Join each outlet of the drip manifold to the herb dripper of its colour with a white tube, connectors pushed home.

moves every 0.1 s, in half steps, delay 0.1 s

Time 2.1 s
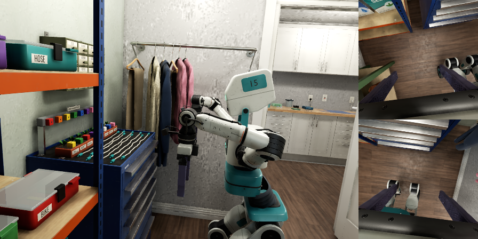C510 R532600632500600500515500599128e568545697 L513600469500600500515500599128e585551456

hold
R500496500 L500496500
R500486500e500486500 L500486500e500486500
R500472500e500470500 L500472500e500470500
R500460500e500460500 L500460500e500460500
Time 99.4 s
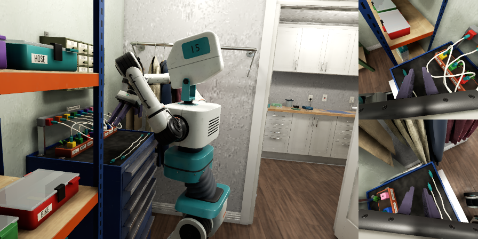C510 R442568647499586550582530451026e509504648 L427564539463576447411488544024e450490503

R525558508521468463500 L524582443485460489500e466532518
R518560508521466463500 L516582453487464489500e464538520
R515560507520468465500 L510574463491470490500e465538516
R509556505519472468500 L505562472494478494500
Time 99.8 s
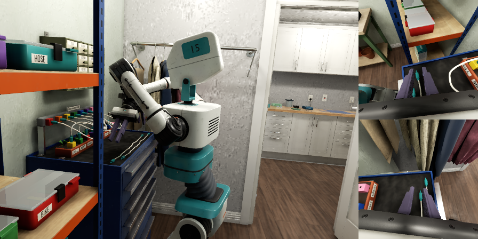C510 R446579648507578563596512474026e503507646 L431579529483572433402497521024e444496507

R503546503513480479500 L500548481497486497500
R502536501506490487500 L498536487
R502520501502496494500 L500518494
L501504498500500500500
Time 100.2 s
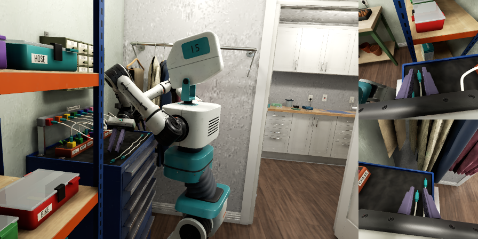C510 R447589649509571570599499487026e496511643 L431589525491571430401500513024e439502508

L500500500
R500500500
R500504500 L500504500
R500520500500498500500 L502520501
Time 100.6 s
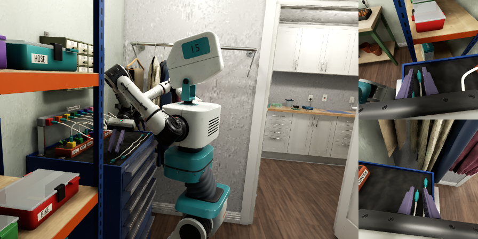C510 R447589649509571570599500487026e496512644 L431589525491571430401500513024e438502508

R499536502 L501536503
R499542502500498500500 L499540502
R500538500 L497536501500502500500
R500528500 L500528500
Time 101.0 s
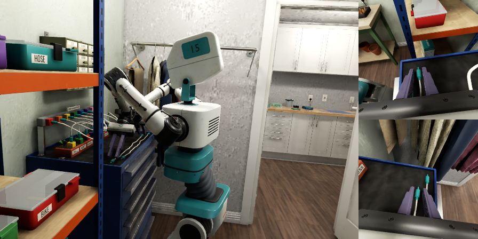C510 R447597649508571570599499489026e494515644 L431597525491571430401500513024e436506511

R500520500 L500520500
R500510500 L500512500
hold
hold
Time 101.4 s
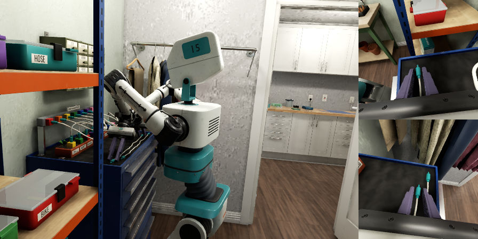C510 R447599649508570571599500489026e493517644 L431599525490570430401500513024e436507512

R500504500500500500475 L500506500501500498475
hold
R500504500498500499500
hold
hold
